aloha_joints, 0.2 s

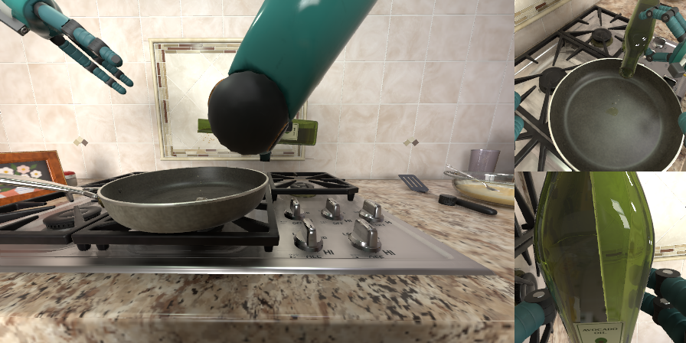R joints 130 20 -128 104 -148 89 -32, 599 -26 207, 99 -14 0, -1 -4 100, 52, tips 0 -36 145, 12 33 147, -12 33 147. L joints 91 88 -62 93 -49 59 -123, 536 251 303, 42 -65 -63, -84 -54 0, 126, tips 0 76 145, 12 -74 147, -12 -74 147. Torso joints 483. Base. Head 0 10. Camera 202 0 185, 98 0 -18, 0 -100 0
[1.589, 1.541, -1.083, 1.621, -0.861, 1.035, -2.147, 1.00, 0.000, 0.076, 0.145, 0.012, -0.074, 0.147, -0.012, -0.074, 0.147, 2.267, 0.346, -2.237, 1.820, -2.588, 1.547, -0.565, 0.41, 0.000, -0.036, 0.145, 0.012, 0.033, 0.147, -0.012, 0.033, 0.147, 0.483, 0.000, 0.000, 0.000, -0.001, 0.181]

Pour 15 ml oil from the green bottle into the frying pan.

[1.588, 1.541, -1.083, 1.622, -0.860, 1.034, -2.147, 1.00, 0.000, 0.076, 0.145, 0.012, -0.074, 0.147, -0.012, -0.074, 0.147, 2.267, 0.346, -2.237, 1.821, -2.588, 1.548, -0.566, 0.30, 0.000, -0.010, 0.138, 0.012, 0.015, 0.142, -0.012, 0.014, 0.142, 0.483, 0.000, 0.000, 0.000, -0.001, 0.181]
